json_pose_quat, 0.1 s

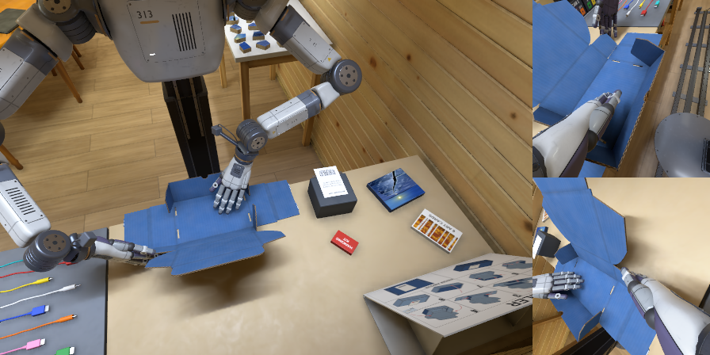R 446 -198 888, -76 55 -34, 59 36 -72, 28, tips 55 104 74, 26 141 100, 5 153 102, -12 146 96, -40 123 85. L 315 83 828, -39 1 -92, -72 61 32, 29, tips 55 -104 74, 26 -143 97, 4 -153 102, -17 -145 97, -40 -123 85. Base. Camera 919 12 1646, -58 18 -80, 28 96 2
{"right": {"position": [0.446, -0.198, 0.888], "rotation": [0.568, -0.560, -0.598, 0.074], "gripper": 0.028, "thumb": [0.055, 0.104, 0.074], "index": [0.026, 0.141, 0.100], "middle": [0.005, 0.153, 0.102], "ring": [-0.012, 0.146, 0.096], "little": [-0.040, 0.123, 0.085]}, "left": {"position": [0.315, 0.083, 0.828], "rotation": [0.177, 0.430, -0.880, -0.094], "gripper": 0.029, "thumb": [0.055, -0.104, 0.074], "index": [0.026, -0.143, 0.097], "middle": [0.004, -0.153, 0.102], "ring": [-0.017, -0.145, 0.097], "little": [-0.040, -0.123, 0.085]}, "base": [0.000, 0.000, 0.000]}

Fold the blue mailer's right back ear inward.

{"right": {"position": [0.415, -0.200, 0.902], "rotation": [0.579, -0.558, -0.589, 0.077], "index": [0.026, 0.144, 0.097], "middle": [0.004, 0.153, 0.103], "ring": [-0.018, 0.144, 0.098]}, "left": {"position": [0.313, 0.085, 0.824], "rotation": [0.188, 0.430, -0.876, -0.112], "gripper": 0.026, "index": [0.027, -0.144, 0.096], "middle": [0.002, -0.146, 0.109]}}
